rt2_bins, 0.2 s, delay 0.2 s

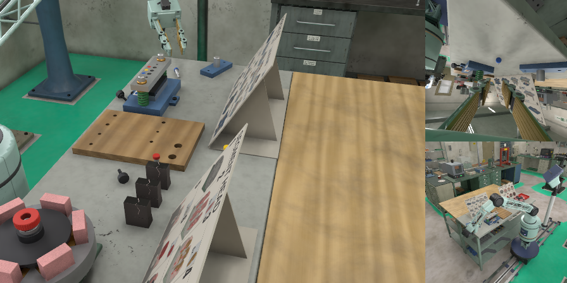R 661 -396 941, -81 -48 -33, 51 -86 0, 36. Base. Camera -727 -860 1515, 81 18 -56, 24 -97 2

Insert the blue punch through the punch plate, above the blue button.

0 128 128 126 128 128 128 202 128 128 128
